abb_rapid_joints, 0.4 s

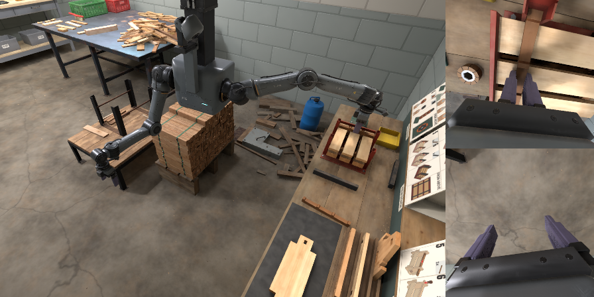R joints 20 4 12 76 0 -96 -13, 536 -357 603, 0 0 -100, 0 100 0, 94. L joints 38 122 -118 40 -42 70 -61, -190 866 947, 0 0 -100, 100 -9 0, 17. Torso joints 271. Base. Camera 1106 679 1746, -67 -33 -66, -45 89 2
T_ROB_R: MoveAbsJ [19.7,4.3,11.9,75.7,0.0,-95.8,-12.6], vmax, fine, tool0;
T_ROB_R: g_MoveTo 94.0;
T_ROB_L: MoveAbsJ [38.5,121.6,-118.4,40.0,-42.1,70.0,-60.5], vmax, fine, tool0;
T_ROB_L: g_MoveTo 16.7;
Set_torso [271.1];
Set_base [0.0,0.0,0.0];

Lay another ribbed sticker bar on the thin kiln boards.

T_ROB_L: MoveAbsJ [38.6,121.4,-118.3,39.5,-43.0,70.2,-61.3], vmax, fine, tool0;
T_ROB_L: g_MoveTo 29.7;
Set_base [-0.1,0.0,0.0];
